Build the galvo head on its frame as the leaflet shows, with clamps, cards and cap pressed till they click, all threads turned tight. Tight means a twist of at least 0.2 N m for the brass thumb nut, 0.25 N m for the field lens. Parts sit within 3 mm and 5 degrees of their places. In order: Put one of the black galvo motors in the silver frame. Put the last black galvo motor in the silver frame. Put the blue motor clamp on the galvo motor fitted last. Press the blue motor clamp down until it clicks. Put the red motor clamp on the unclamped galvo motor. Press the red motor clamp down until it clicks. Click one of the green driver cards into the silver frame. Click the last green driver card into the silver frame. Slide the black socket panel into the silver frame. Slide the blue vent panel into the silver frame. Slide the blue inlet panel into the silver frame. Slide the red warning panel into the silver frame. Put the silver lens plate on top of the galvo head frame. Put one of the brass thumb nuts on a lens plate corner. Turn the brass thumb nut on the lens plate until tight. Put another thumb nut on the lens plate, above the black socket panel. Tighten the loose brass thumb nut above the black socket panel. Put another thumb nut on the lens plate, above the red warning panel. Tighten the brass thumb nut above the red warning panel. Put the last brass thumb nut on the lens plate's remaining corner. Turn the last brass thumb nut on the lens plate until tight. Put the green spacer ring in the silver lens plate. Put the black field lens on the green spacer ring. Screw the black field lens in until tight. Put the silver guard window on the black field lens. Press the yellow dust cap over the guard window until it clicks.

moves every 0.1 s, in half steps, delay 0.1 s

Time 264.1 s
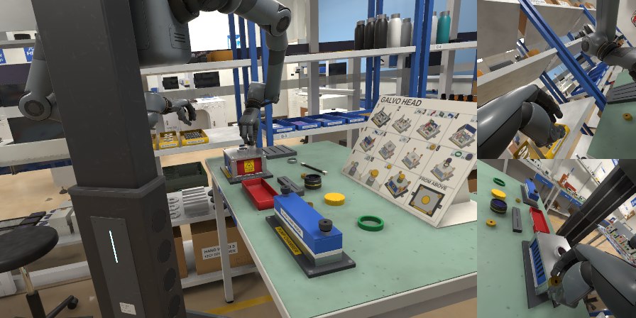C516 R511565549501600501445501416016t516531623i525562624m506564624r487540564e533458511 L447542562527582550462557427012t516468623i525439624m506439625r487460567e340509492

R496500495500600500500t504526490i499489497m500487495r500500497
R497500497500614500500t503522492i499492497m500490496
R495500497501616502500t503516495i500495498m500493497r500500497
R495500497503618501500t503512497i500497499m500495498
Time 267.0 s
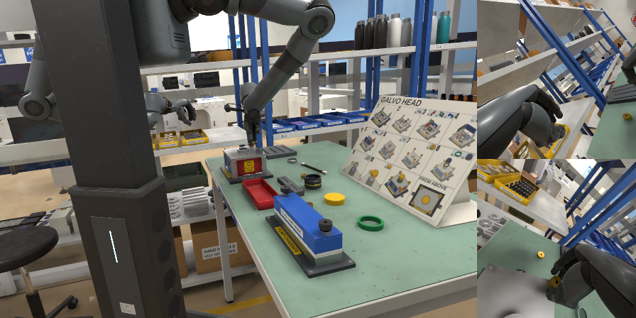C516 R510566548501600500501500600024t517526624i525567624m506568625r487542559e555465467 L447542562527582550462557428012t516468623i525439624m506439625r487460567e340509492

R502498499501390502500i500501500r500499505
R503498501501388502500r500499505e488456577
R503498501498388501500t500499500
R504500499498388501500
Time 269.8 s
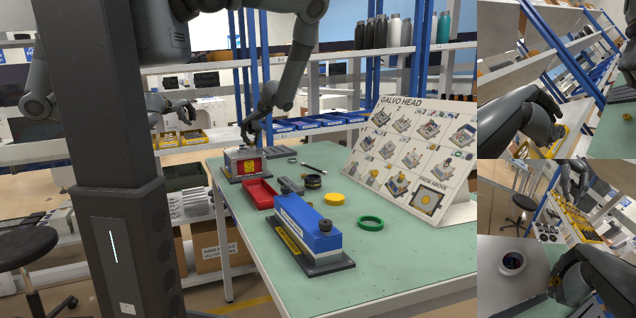C516 R510566548501600500424501564016t515530623i525561623m506564624r487540559e555455479 L447542562527582550461557428012t516468623i525439624m506439625r487460567e340508492

R499500504500618500500t505507499i500503501m500497499
R499500504502620499500t506505499i500501500r500501499e491564465
R494498502502620499500t506507499i500498500r500501500
R497498503501618497500t503508498i500497499m500496499r500501499e474570517
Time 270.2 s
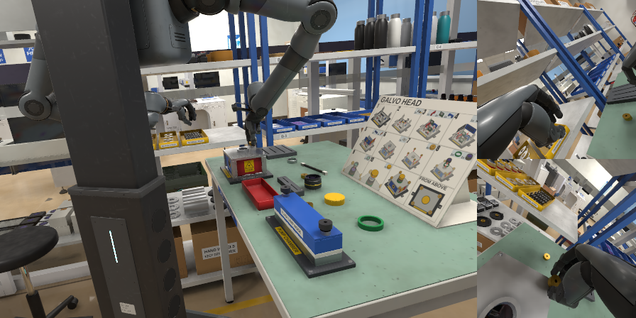C516 R511566548500600499490501599019t515529623i525565624m506564624r487541558e555465467 L447542562527582550461557428012t516468623i525439624m506439625r487460567e340508492

R497498505499620498500t502512497i500495499m500495499
R501500504499618498500m500494498e452578540
R503500501499614498500t501512497m500492497
R502500499499588496500t502511497
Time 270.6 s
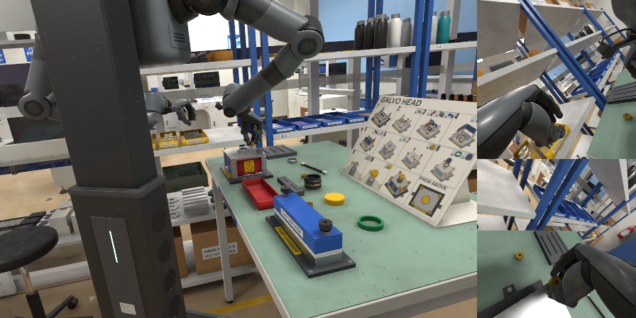C516 R510566549499600500577501564017t517530623i525562624m506565625r486542557e548481472 L446542562527582550462557427012t516468623i525439624m506439625r487460567e340508492

R502500499499560496500t504509498i500498500m500494498e466538525
R502500499499532498500t505508498i500498499m500495498r500501500 L502500499
Rt504506499m500496499
Rt502504499i500500499m500497499r500500501
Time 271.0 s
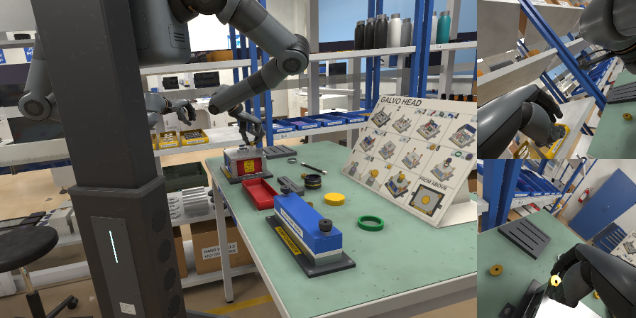C516 R510566549500600501598500522018t517529623i525563624m506564624r486543557e541490477 L447542562527582550462557427012t516468623i525439624m506439625r487460567e340508492

Rt500505499m500496499r500499502
Ri500499500m500497499
R500500500500496500500t500502499i500499500m500499499r500500499
R500500500500494500500t500499500i500499500m500501500r500501498
R500500500500494500500i500501500m500501500
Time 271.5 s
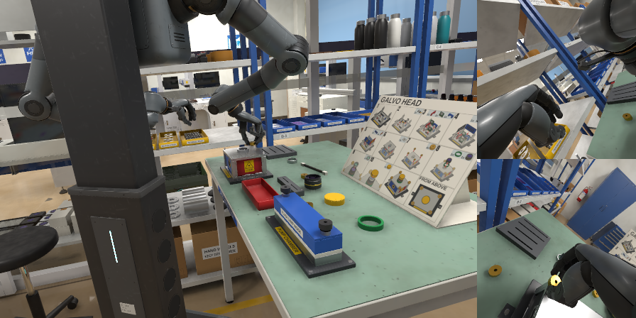C516 R510566549500600500598500521018t518529623i525564624m506564625r487542558e541490477 L447542562527582550462557428012t516468623i525439624m506439625r487460567e340508492

R500500500500492500500t500498500i500502500m500502500
R500500500500480500500t500498500i500503500m500503500
R500500500500466500500t500498500i500502500
R500500500500442500500m500502500r500500501e534460481
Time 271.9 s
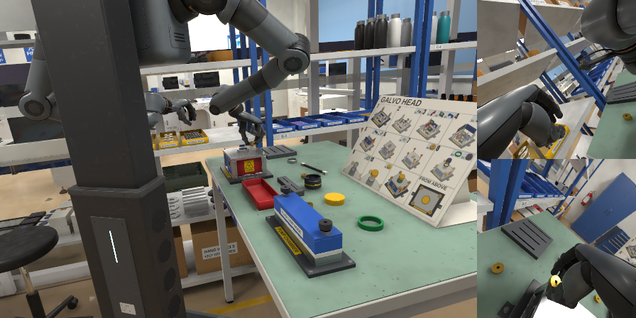C516 R510566549500600500596500528022t518527623i525565624m506566624r486543556e542488476 L447542562527582550462557428012t516468623i525439624m506439625r487460567e340508492

R497498499503418501500r500499502
R499498498501404502500t499499500i500501500r500499505
R499500496501400502500r500499505e540432467
R499500498501400502500r500499505
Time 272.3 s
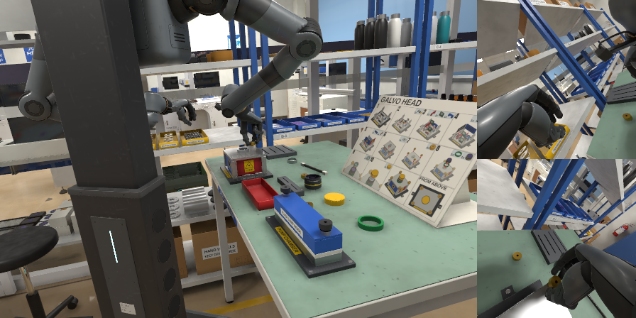C516 R510566549500600500566500575025t518526623i525567624m506568624r487542558e550478470 L447542562527582550462557428012t516468623i525439624m506439625r487460567e340509492

R499500498501408502500i500501500r500499505 L498500501
R499498498500430500500t499500500r500499504
R499498498500454500500r500499503
R500500500501476502500
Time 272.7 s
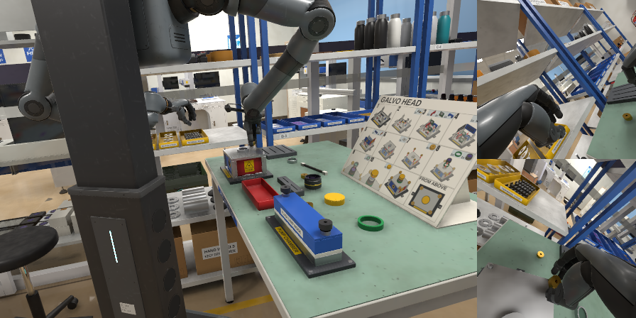C516 R510566548501600500511500599026t518525623i525568624m506568624r487541564e555467466 L447542562527582550462557428012t516468623i525439624m506439625r487460567e340509492

hold
hold
hold
R500500500500504500500t500505500i500497500m500495500e500496506
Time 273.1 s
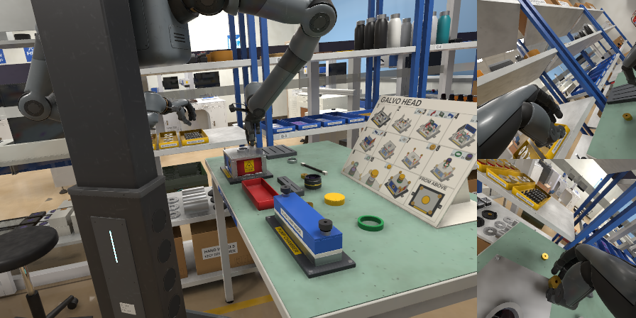C516 R510566548500600500496500600026t517525623i525568624m506568624r487540566e556466466 L447542562527582550462557428012t516468623i525439624m506439625r487460567e340509492

R500500500500506500500
R499498503500508500500m500495500
R498500501500508500500t500499500i500497501m500499500
R499500498500516500500i500497501
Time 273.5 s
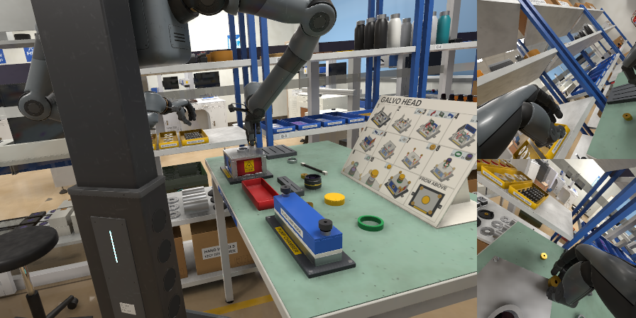C516 R510566549500600500500500600021t517528624i525566624m506565625r487540566e556465467 L447542562527582550462557428012t516468623i525439624m506439625r487460567e340508492

R499500498500528500500i500496501
R502500499500550500500t502517496i500494498m500491497r500500499
R502500499500570500500t503530489i499488495m500485493r500500497
R504500499500580500500t503526491i499490495m500487494e479546519
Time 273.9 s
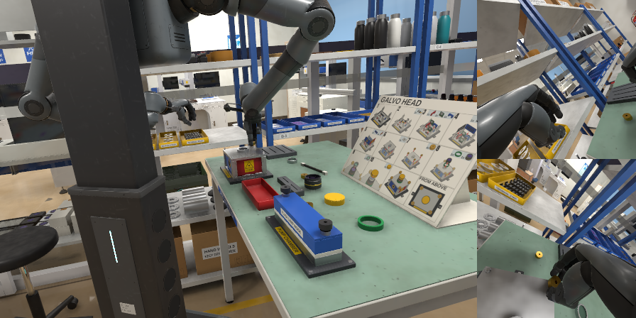C516 R510566549500600500516500599020t517527624i525563625m506565625r487540566e554469466 L447542562527582550462557428012t516468623i525439624m506439625r487460567e340508492

R504500499499578498500t505526490i499488495m500486494r500500497
R506500498499560498500t508528489i499488495m500485493r500500497
R505500496499538498500t509531487i499487495m500483492
R507500496499520498500t508532486i499487495m500481491r500500497
